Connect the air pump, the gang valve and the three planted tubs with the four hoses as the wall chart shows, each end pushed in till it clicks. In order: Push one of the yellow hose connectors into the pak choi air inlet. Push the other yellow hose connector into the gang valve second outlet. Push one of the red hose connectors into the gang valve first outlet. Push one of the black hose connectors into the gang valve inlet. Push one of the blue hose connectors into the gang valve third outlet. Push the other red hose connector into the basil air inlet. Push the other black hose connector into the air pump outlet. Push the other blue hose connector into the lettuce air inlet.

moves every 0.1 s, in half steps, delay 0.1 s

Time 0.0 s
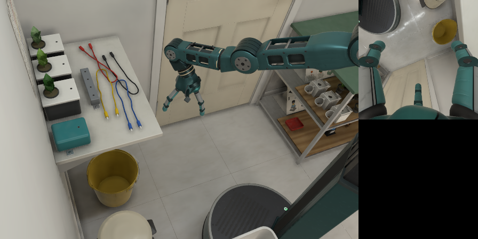C553 R535758465500600500416500555148t500416653i573542653m427542653e574676447

hold
R494500496499504503500
R485500488498510505500
R474496475496522506500
R462492459490534508500
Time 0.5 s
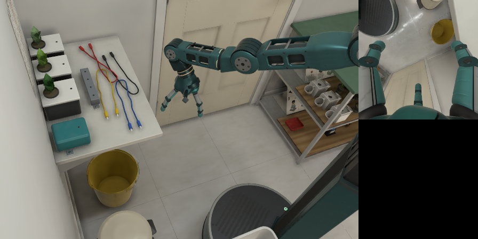C553 R532758464498600499420499560148t500416653i573542653m427542653e574676446

R456488444484542508500
R458484432479548506500
R465478426472548499500
R471472421468546494500
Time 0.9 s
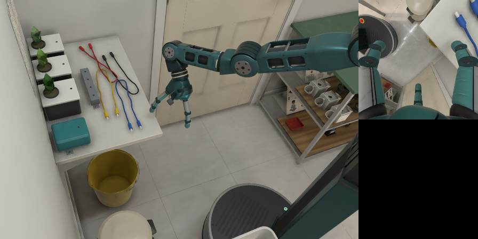C553 R523755450492599488444505582148t500416653i573542653m427542653e574677444

R479468418465544491500
R489468417462540488500
R499464415459536487500
R507462413456534484500
